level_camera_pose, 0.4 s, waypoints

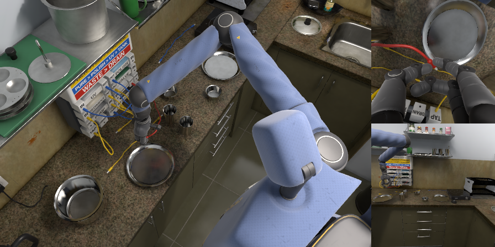R -201 1336 807, -8 99 9, -28 6 -96, 0, tips 0 -13 169, 15 7 175, -15 -25 119. Base. Camera 1502, 0 83 55, 100 0 0
R450834452492599509472506404000t500500500i500500500m500500500 B500500500

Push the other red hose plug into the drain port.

R437837458474596508439490422000t500515491i500479489
